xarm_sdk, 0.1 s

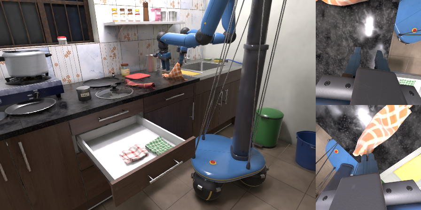R 363 -204 941, 14 6 -99, 37 -93 0, 2. L 456 -59 919, -6 -21 -98, -73 67 -9, 34. Base. Camera 202 1305 1182, 22 -90 -37, -98 -22 -4
right.set_servo_cartesian([363.1, -203.7, 940.5, -179.9, -8.5, 21.7])
right.set_gripper_position(22)
left.set_servo_cartesian([456.2, -59.3, 919.0, -174.5, -11.2, -133.5])
left.set_gripper_position(303)
base.move(0.0, 0.0, 0.0)

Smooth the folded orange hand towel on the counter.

right.set_servo_cartesian([365.0, -201.5, 940.2, -179.8, -8.5, 21.8])
right.set_gripper_position(17)
left.set_servo_cartesian([458.1, -57.1, 918.7, -174.5, -11.2, -133.5])
base.move(-0.6, -0.6, 0.0)
